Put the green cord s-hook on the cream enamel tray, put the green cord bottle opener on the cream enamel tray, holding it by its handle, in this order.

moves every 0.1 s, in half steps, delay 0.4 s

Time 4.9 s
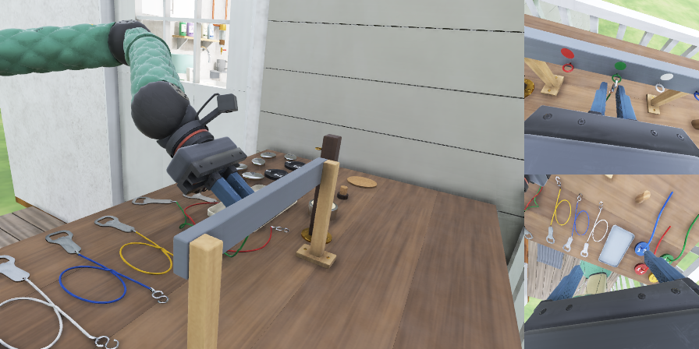C519 R432501320500600500512500401110e350469228 L504553356572555457449500414017e413500492

hold
hold
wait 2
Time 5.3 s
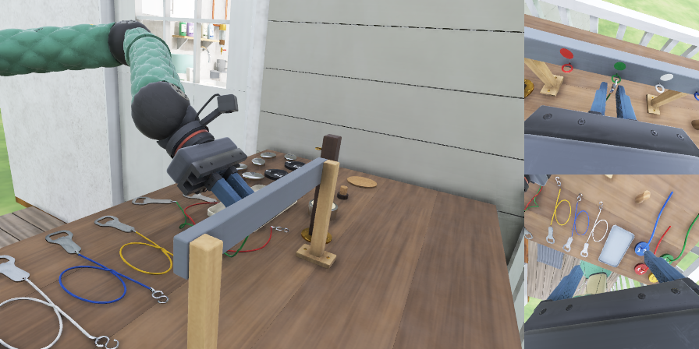C519 R432501320500600500512500401110e350470228 L504553356572555457449500414017e413500492

hold
hold
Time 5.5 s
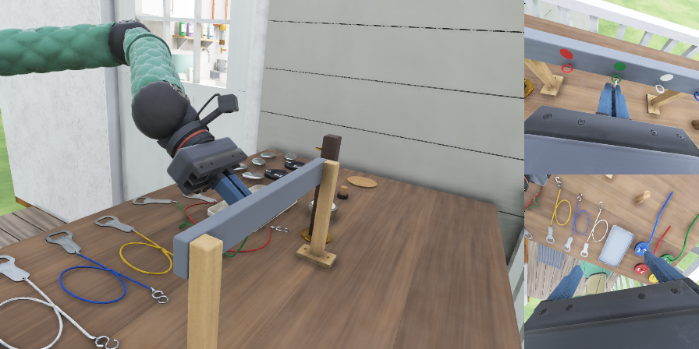C519 R432501320500600500512500401110e350470228 L504553356572555457449500414003e413500492

L496494502
L497490504
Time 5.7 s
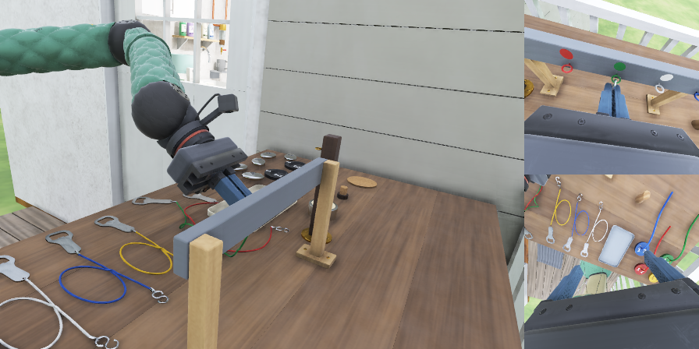C519 R432501320500600500512500401110e350470228 L504553356572555457449500414003e413500492

L495490505
L493492505
L491492505
L489492505
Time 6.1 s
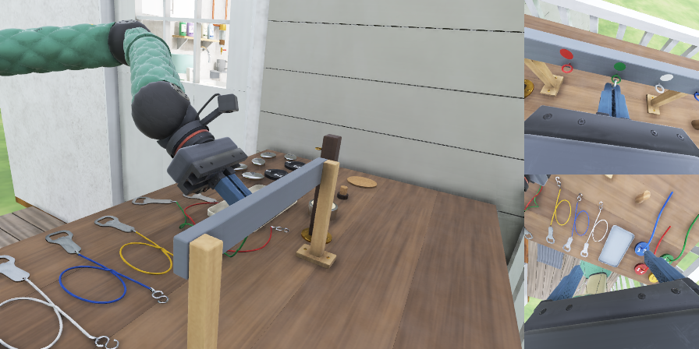C519 R432501320500600500512500401110e350469228 L504553356572555457449500414003e413500492

L485490508
L481490512
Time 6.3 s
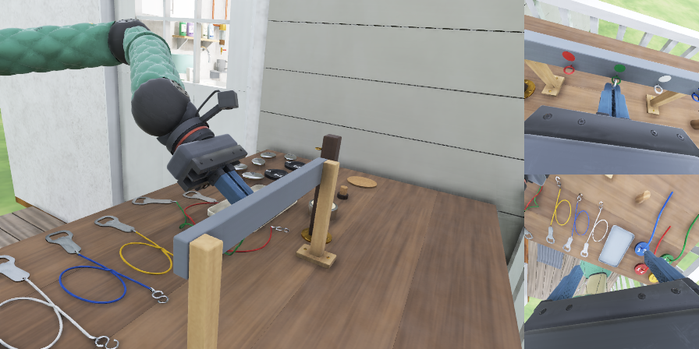C519 R432501320500600500512500401110e350469228 L504552356572555457449500414003e413500493

L475488523500500502500e490484521
L469488540501498506500
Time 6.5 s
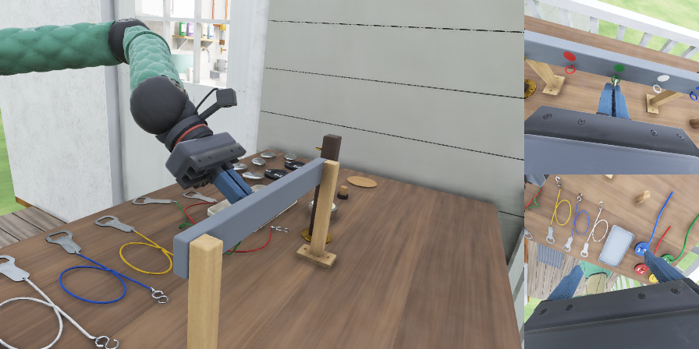C519 R432501320500600500512500401110e350470228 L503551357572555457449500414003e413499494

L467490564506494515500
L469498582509490525500e477464543
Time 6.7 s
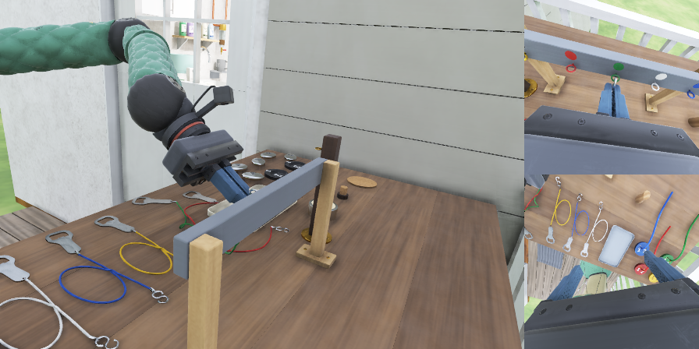C519 R432501320500600500512500401110e350470228 L502550357572555457449500414003e412498495

L482504587510488531500e478462535
L494510585510486533500e483472526
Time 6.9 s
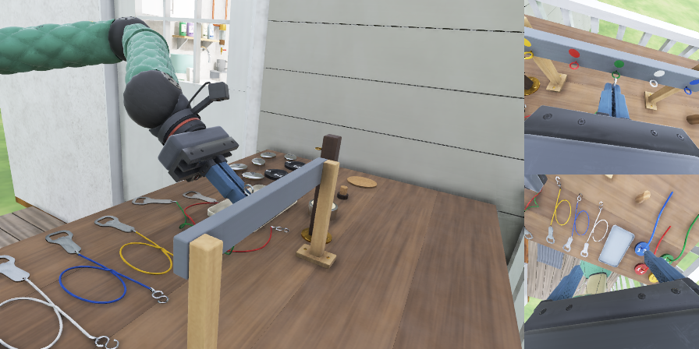C519 R433501320500600500512500401110e350470228 L499549360571555457449500414003e411496499

R498500502 L503514578512486533500
L509518577512486533500
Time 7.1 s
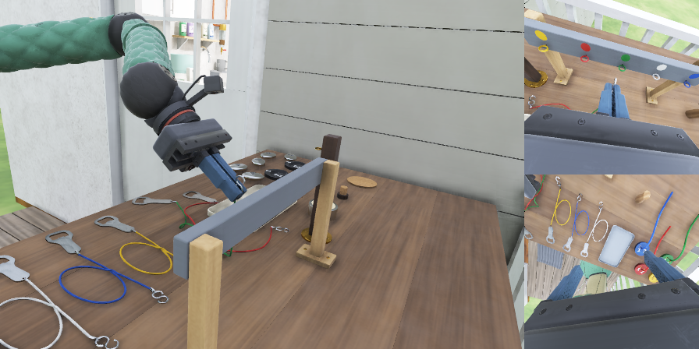C519 R432501320500600500512500401110e350470228 L496548368569561461451498413003e408492504

L510518571512486533500
L512518569510486533500e502506498
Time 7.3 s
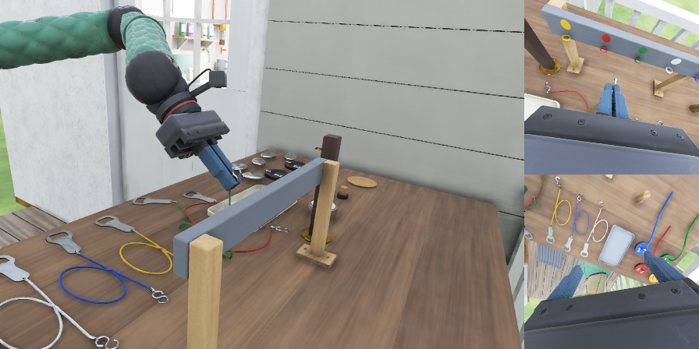C519 R432501320500600500512500401110e350470228 L495549377563570466456496410003e406488508

L514520565510488531500e505510493
L516522567512488531500e509514489
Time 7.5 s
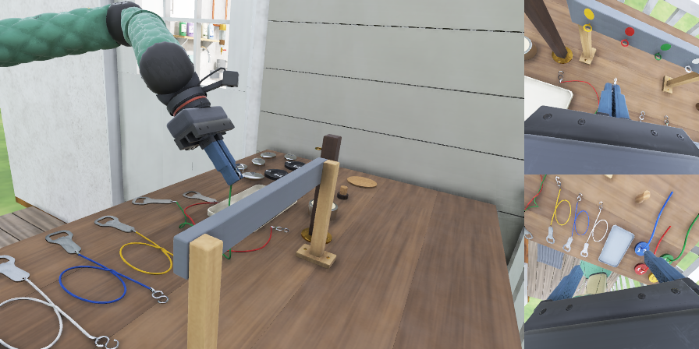C519 R432501320500600500512500401110e350469228 L495551385556578472461495408003e405488510

L518522566512486531500e512516482
L520524566510486531500e514520480
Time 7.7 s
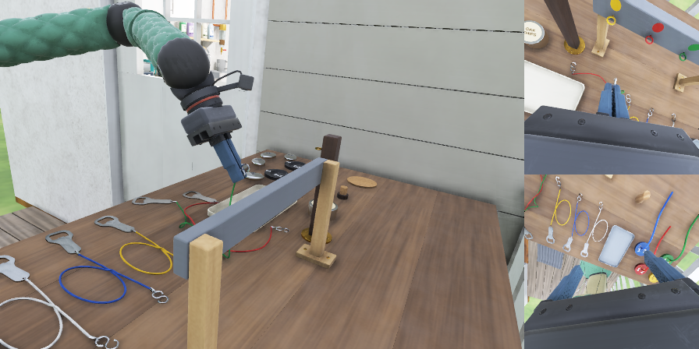C519 R433501320500600500512500401110e350469228 L497552391549584477465495406003e405488510

L522528568510486531500
L524528570512488531500
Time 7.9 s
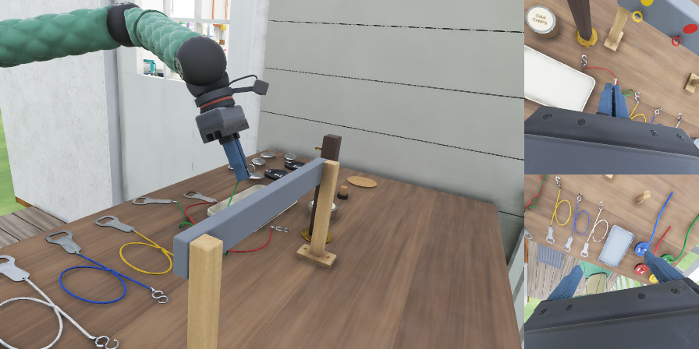C519 R432501320500600500512500401110e350470228 L498554398540590482470494405003e405489510

L527532571511488529500
L528532567509488525500
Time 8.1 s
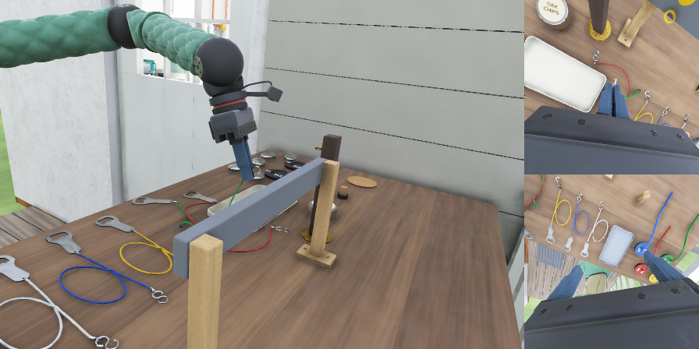C519 R432501320500600500512500401110e350470228 L501558406527596489477495403003e406491508

L522526552506492515500e515522474
L514518535503496508500
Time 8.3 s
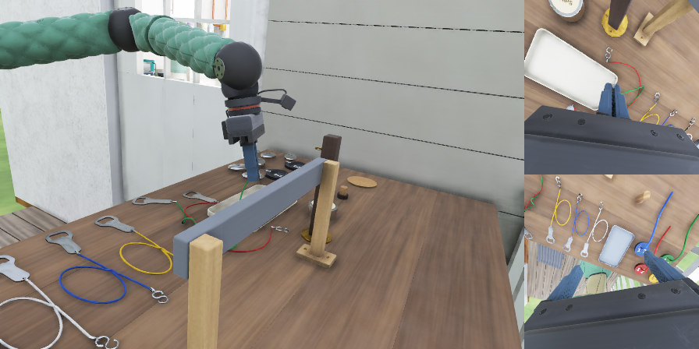C519 R433501320500600500512500401110e350470228 L503560411519598492481496402003e407492507

L506506519502500502500
hold
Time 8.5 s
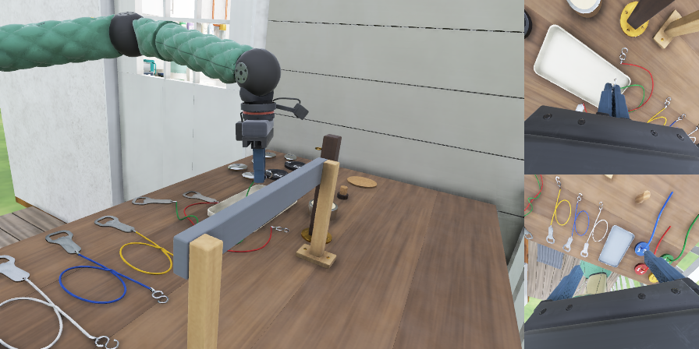C519 R432501320500600500512500401110e350470228 L506563419508600497486498401003e409496505

hold
hold
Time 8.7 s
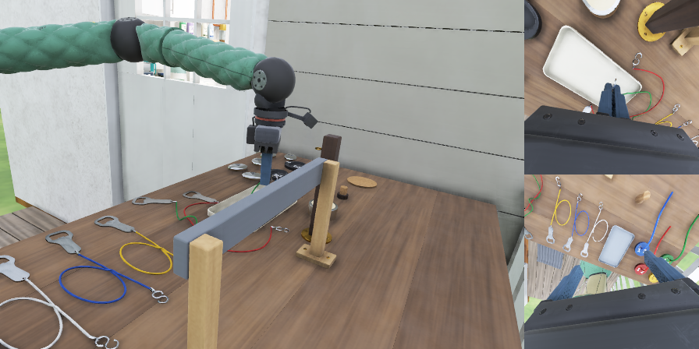C519 R433501320500600500512500401110e350470228 L509567425501600499489499401003e410498503

hold
L501512510
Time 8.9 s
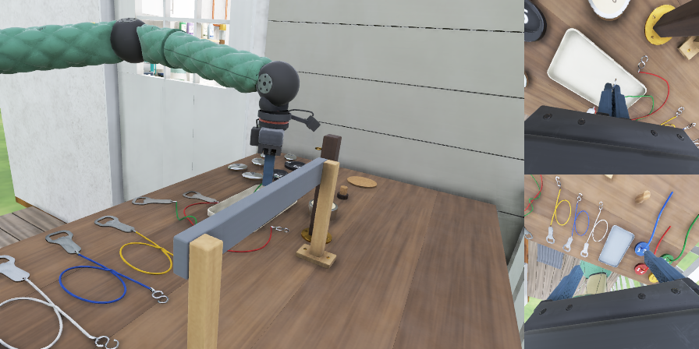C519 R432501320500600500512500401110e350470228 L510568427500600500489500401003e410499503

L505526524
L509544543
L513554557
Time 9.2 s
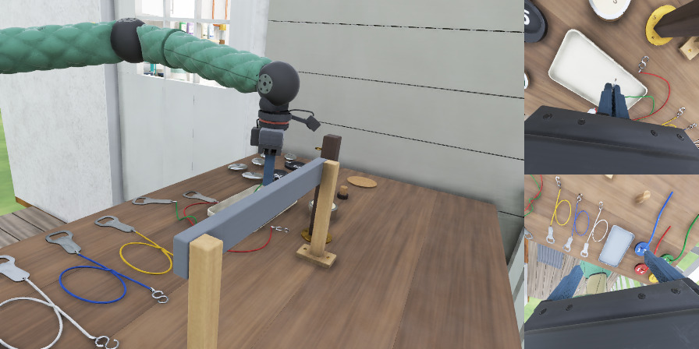C519 R432501320500600500512500401110e350470228 L510568427500600500489500401003e410498503

L510556551e501532512
L506544534
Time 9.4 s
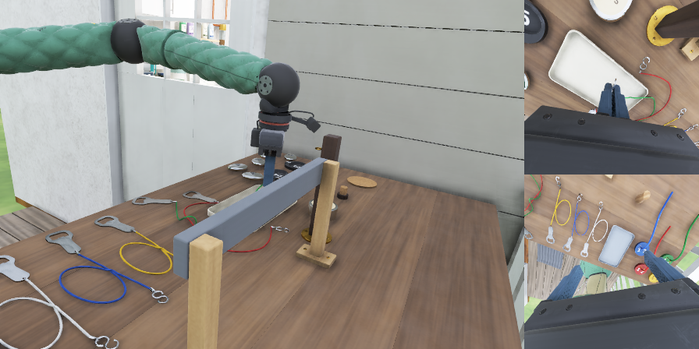C519 R432501320500600500512500401110e350470228 L511569428500600500489500401003e410499503

L502532518
L499522508500500500521
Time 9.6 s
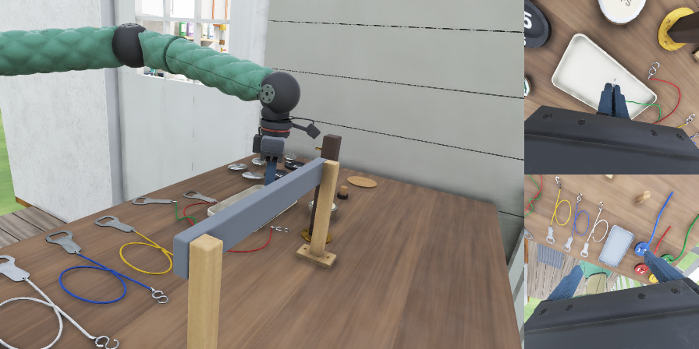C519 R432501320500600500512500401110e350470228 L513576435500600500489500401003e410504506

hold
L498502502
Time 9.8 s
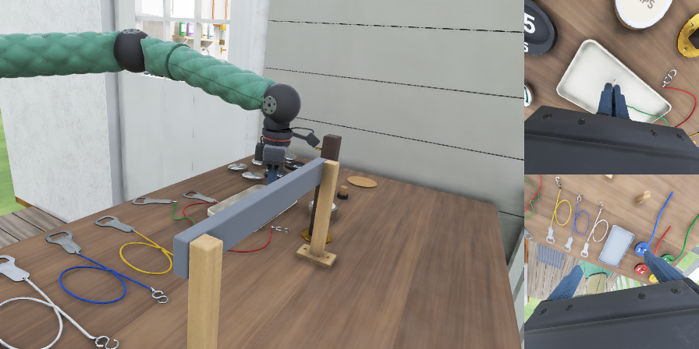C519 R432501320500600500512500401110e350470228 L514581438500600500489500401003e410506507

hold
hold
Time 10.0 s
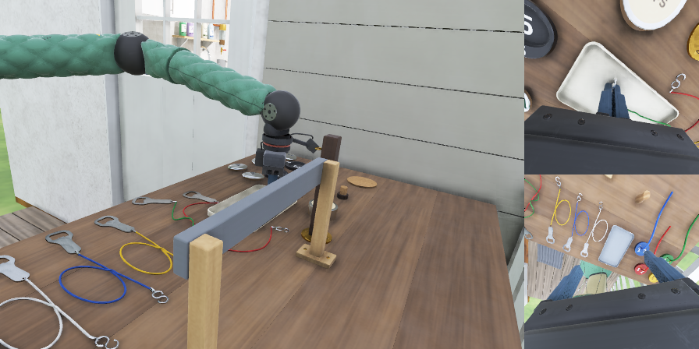C519 R432501320500600500512500401110e350470228 L514583439500600500489500401003e410507508

hold
hold
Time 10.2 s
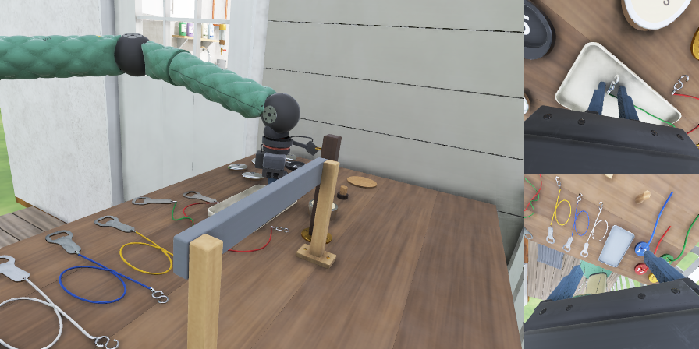C519 R433501320500600500512500401110e350470228 L514584439500600500489500401024e410508508

hold
L498498500
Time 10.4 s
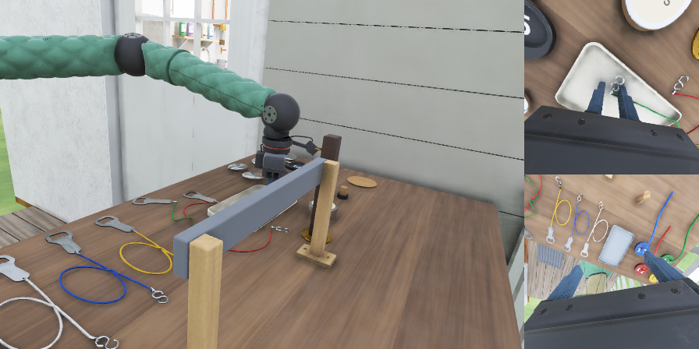C519 R432501320500600500512500401110e350470228 L514584439500600500489500401024e410508508

L498498498
hold
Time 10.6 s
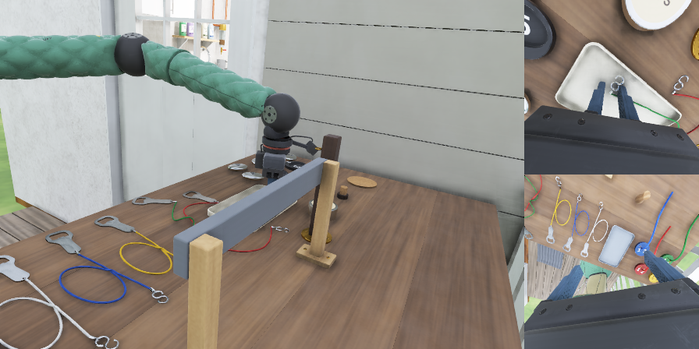C519 R433501320500600500512500401110e350470228 L514584439500600500489500401024e410508508

hold
hold
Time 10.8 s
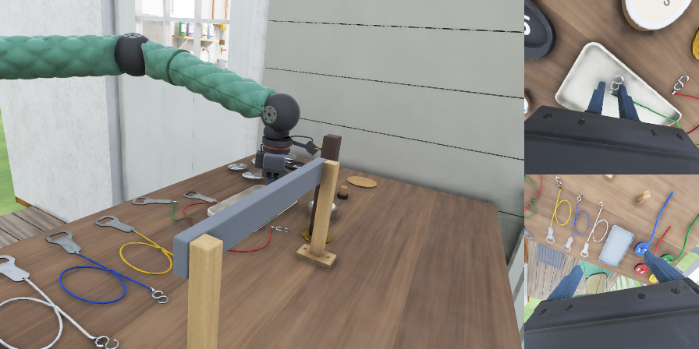C519 R433501320500600500512500401110e350470228 L514584439500600500489500401024e410508508

L496488502
L492474501500500500509
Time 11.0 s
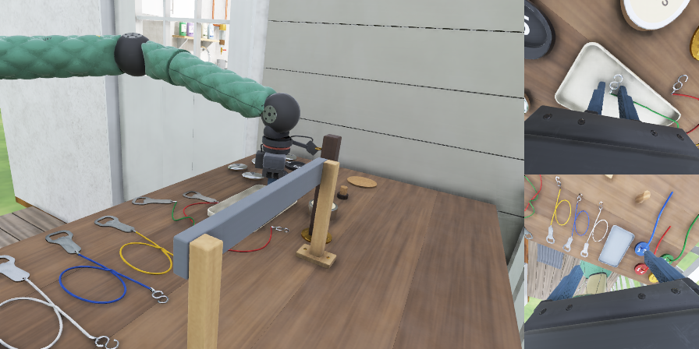C519 R432501320500600500512500401110e350470228 L514584439500600500489500401024e410508507

L478450499500498500500
L457434497500496500530e484458522
L431434494500494500500e474450539
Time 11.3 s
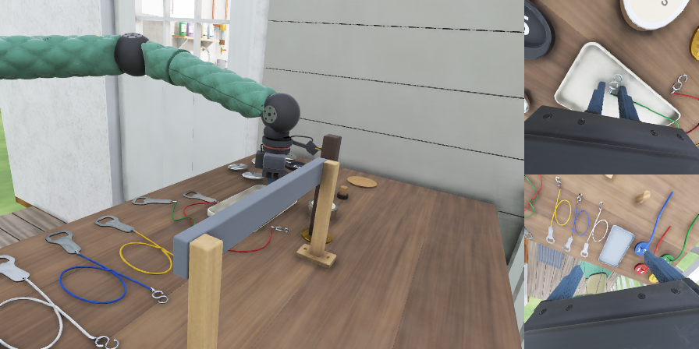C519 R433501320500600500512500401110e350470228 L514583439500600500489500401024e410507508

L410442489500492500507e469456548
L398458488500490500500e466462552
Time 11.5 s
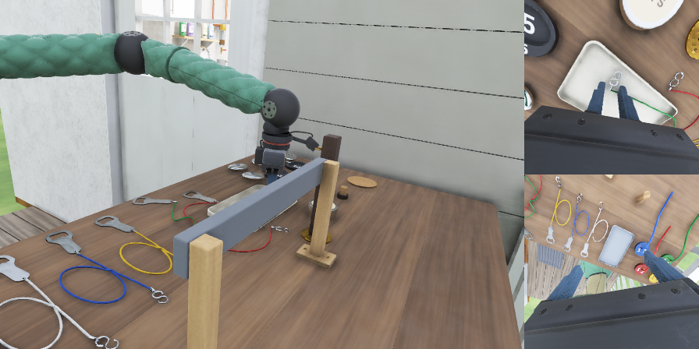C519 R433501320500600500512500401110e350470228 L512579439500600500490500401029e409505509

L392470487498490500500e468470550
L385480485498490502500e466474550
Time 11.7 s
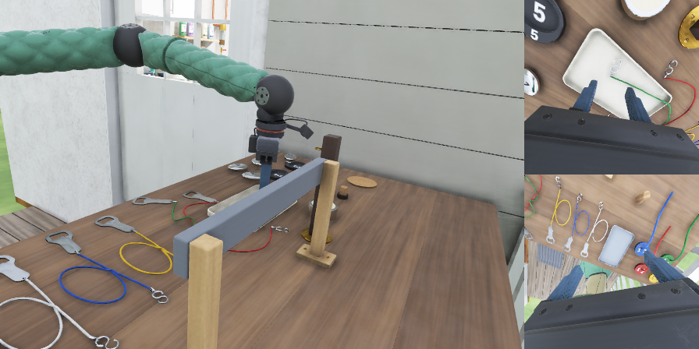C519 R432501320500600500512500401110e350470228 L505571438500600500492500400054e406499514

L383490486500488502500e467480546
L383502486500488502500e470484540
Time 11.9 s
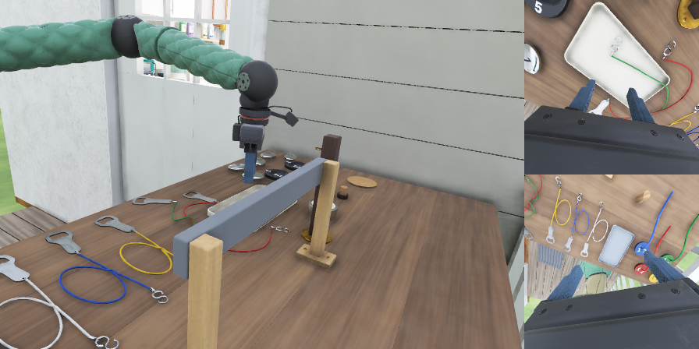C519 R432501320500600500512500401110e350470228 L495567437501600501495501400058e402494520

L385510485500490502500e474490535
L392522487498490502500e477496531
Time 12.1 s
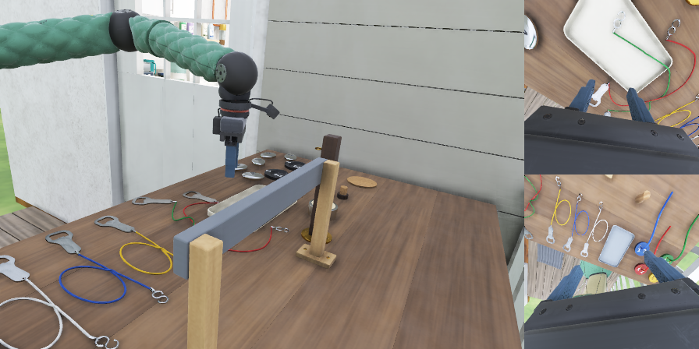C519 R432501320500600500512500401110e350470228 L483564435501600500499500400058e398490526

L404532487498492502500e483502526
L433536492
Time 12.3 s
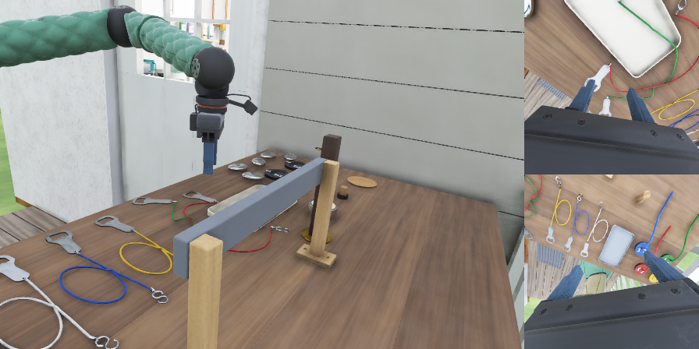C519 R432501320500600500512500401110e350470228 L471564433501600500503500400058e394488531

L461534497500498500500
L484522500
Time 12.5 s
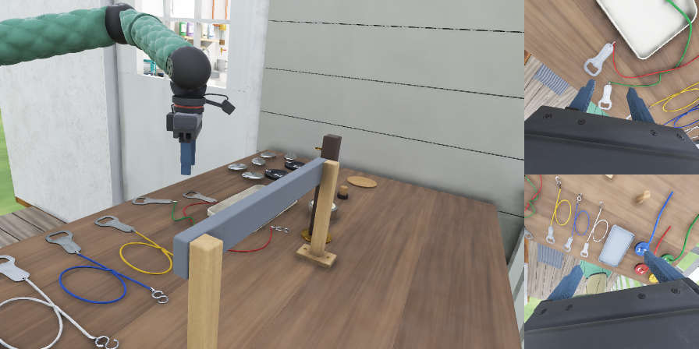C519 R432501320500600500512500401110e350470228 L460566432501600500507500400058e391487535

hold
hold
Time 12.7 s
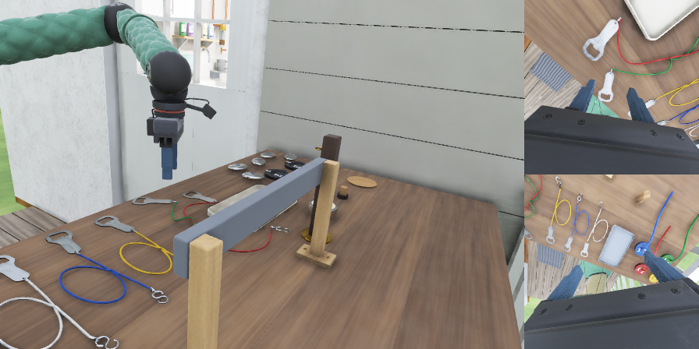C519 R432501320500600500512500401110e350470228 L452570431500600500509500400058e390487537

hold
L498516504500500500477
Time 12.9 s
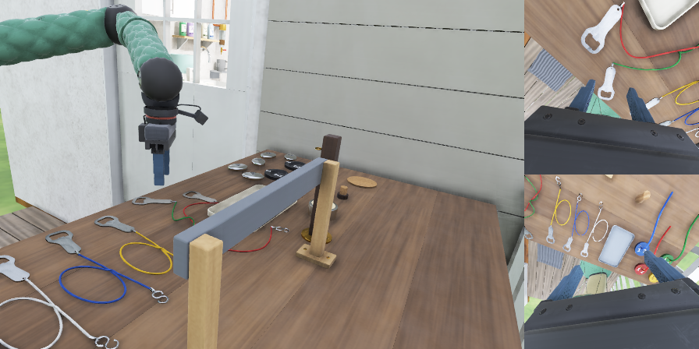C519 R433501320500600500512500401110e350470228 L450572431501600500509500400058e390488537

L501534506
L501552508
L499560506500498500500e511526495
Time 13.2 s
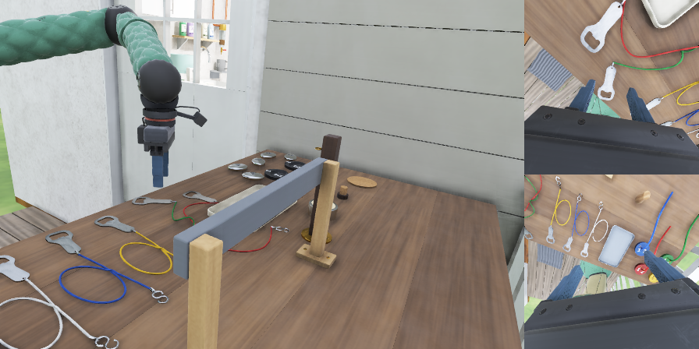C519 R432501320500600500512500401110e350470228 L450572431500600500509500400058e390488537

L498548504
L498528502
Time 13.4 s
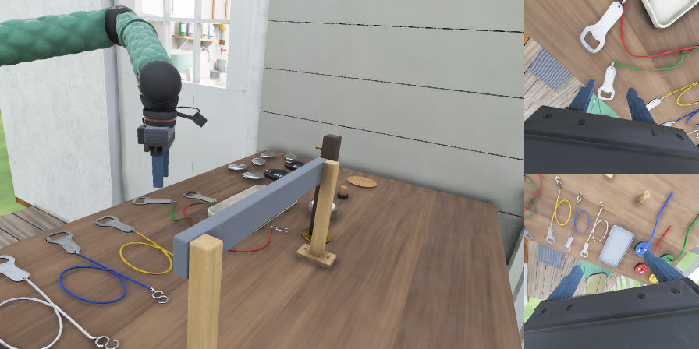C519 R432501320500600500512500401110e350470228 L450575431500600500509500400056e390490537

L498512502
hold
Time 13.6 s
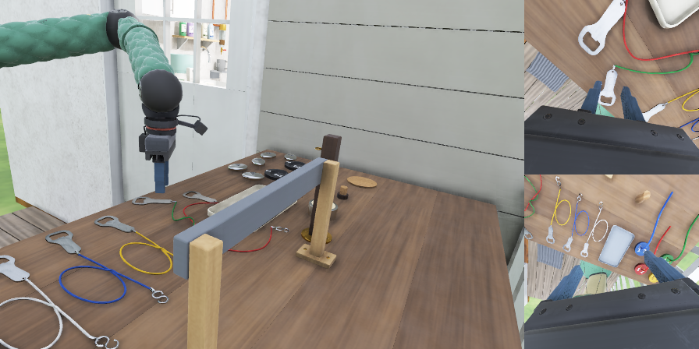C519 R432501320500600500512500401110e350470228 L451581432500600500510500400035e391493537

L498502500500500500465
hold
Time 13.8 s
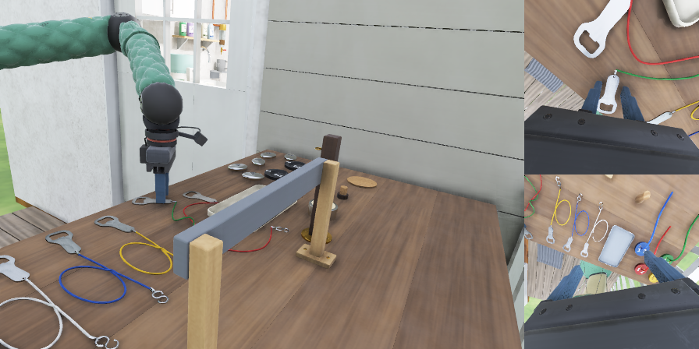C519 R433501320500600500512500401110e350470228 L451584432500600500510500401035e392494537

hold
hold
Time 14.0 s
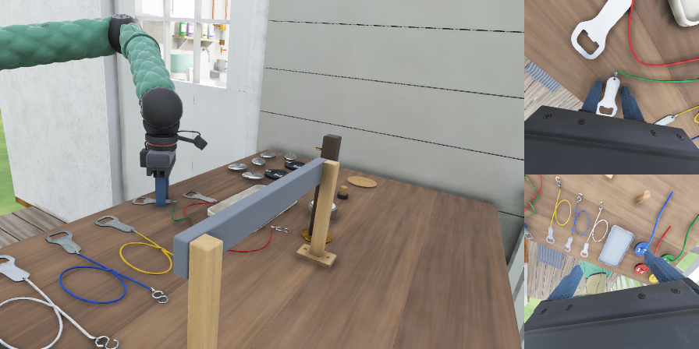C519 R432501320500600500512500401110e350470228 L451586432500600500510500401035e392495537

L498502504500500500500
hold
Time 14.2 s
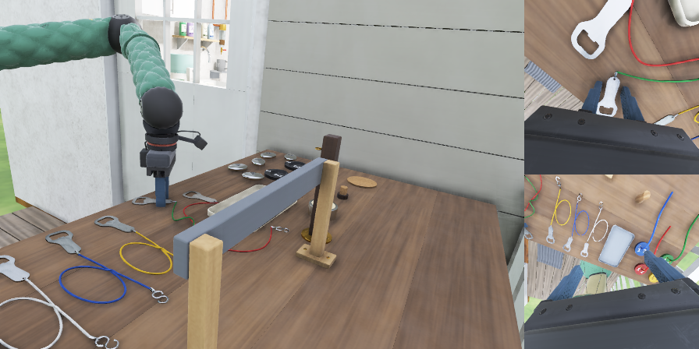C519 R432501320500600500512500401110e350470228 L451586432500600500510500401034e392495537

hold
hold
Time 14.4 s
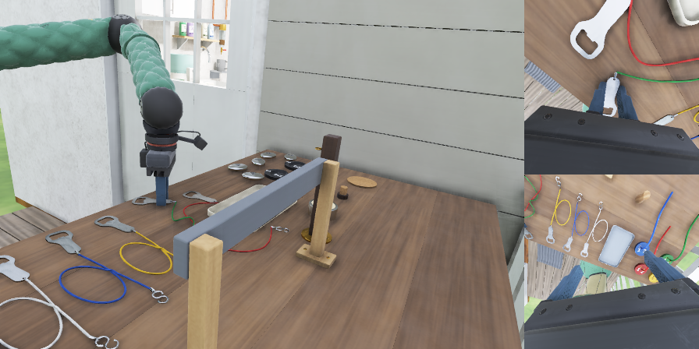C519 R432501320500600500512500401110e350470228 L451586431500600500510500401020e392495537

L498490502
L502476502500502500500
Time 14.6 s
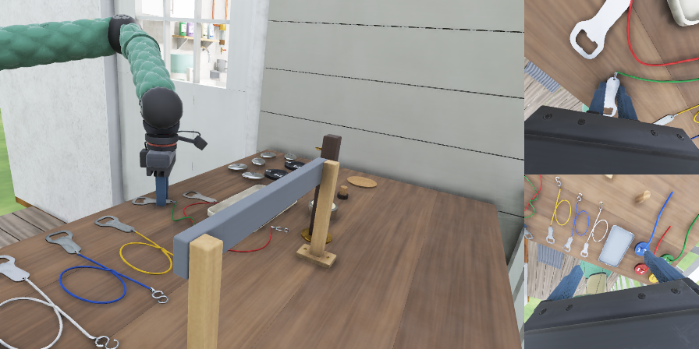C519 R432501320500600500512500401110e350470228 L451586431500600500510500401020e392495537

L510458499500508500500
L518452496500516500500
L524458495500526500500e506486485
